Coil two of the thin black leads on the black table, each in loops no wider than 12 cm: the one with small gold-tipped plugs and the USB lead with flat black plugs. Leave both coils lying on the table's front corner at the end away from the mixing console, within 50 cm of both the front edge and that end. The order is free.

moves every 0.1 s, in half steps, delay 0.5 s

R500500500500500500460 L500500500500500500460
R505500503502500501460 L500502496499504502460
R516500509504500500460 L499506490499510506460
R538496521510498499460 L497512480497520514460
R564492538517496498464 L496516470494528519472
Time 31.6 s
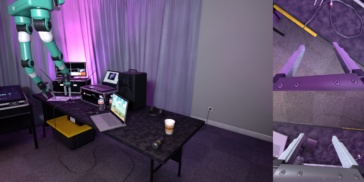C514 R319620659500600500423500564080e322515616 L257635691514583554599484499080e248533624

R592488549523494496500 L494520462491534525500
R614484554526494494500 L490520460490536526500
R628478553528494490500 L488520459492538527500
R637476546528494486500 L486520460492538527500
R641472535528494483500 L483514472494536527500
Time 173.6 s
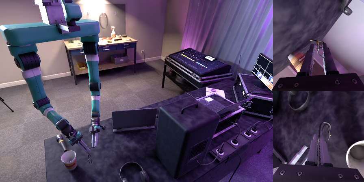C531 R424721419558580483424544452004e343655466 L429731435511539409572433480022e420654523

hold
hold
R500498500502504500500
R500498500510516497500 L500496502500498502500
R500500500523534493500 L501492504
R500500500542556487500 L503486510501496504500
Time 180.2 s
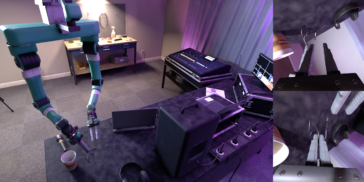C531 R424721420558580483582443510004e343655466 L432716440527543414594468513025e422654543

L503492525496482520500
L502496514
L501498506
hold
hold
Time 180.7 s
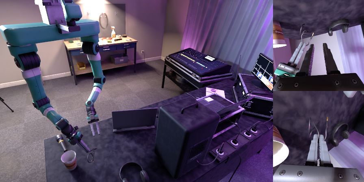C531 R424721420558580483582443510004e343655466 L433713449534546418594491534025e425652550

L499504492503504494500
L498508484503508488497
L496514469509514479500
L495520461512518471500
L496524455514522466500
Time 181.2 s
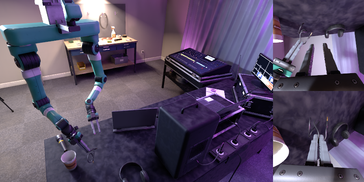C531 R424721420558580483582443510004e343655466 L433712452536547420591500541025e427652551

L496526451515522464500
L494528451515524464500
L494528451515524464496
L494526451515524464500
L496526451515522464500
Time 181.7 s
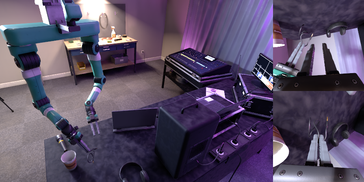C531 R424721420558580483582443510004e343655466 L432714447536546419593486533022e424653546

L500524454512518469500
L501524458509514479500
L507522463505508489500
L510520467
L509516473
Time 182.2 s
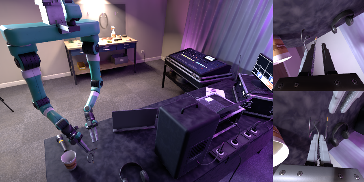C531 R424721420558580483582443510004e342655466 L432720437534545418590459515018e420655534

L508512481
L505508489
hold
hold
L500500500500500500483
